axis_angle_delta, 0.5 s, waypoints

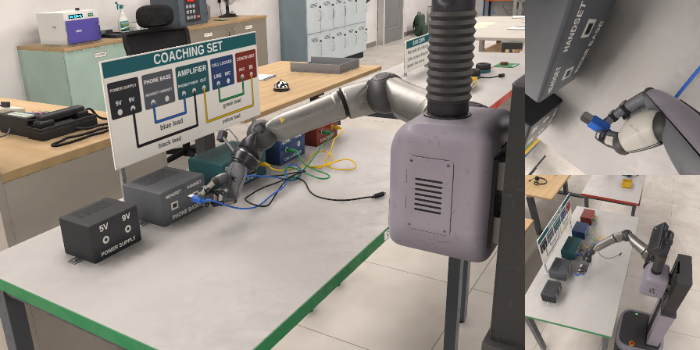R 588 -19 76, 25 96 -9, 0 -9 -100, 0, tips 13 30 104, 15 50 105, 5 34 54, -8 35 48. Base. Camera -224 855 546, 56 -76 -34, -82 -58 -6

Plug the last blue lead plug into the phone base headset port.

position: 3.9 -0.5 -2.6; rotation: 0.07 0.99 -0.12 4.8; thumb: 0.2 1.5 -0.5; index: 0.1 -1.5 -0.6; middle: 0.0 0.0 0.0; ring: 0.0 0.0 0.0
base: 0.0 0.0 0.0
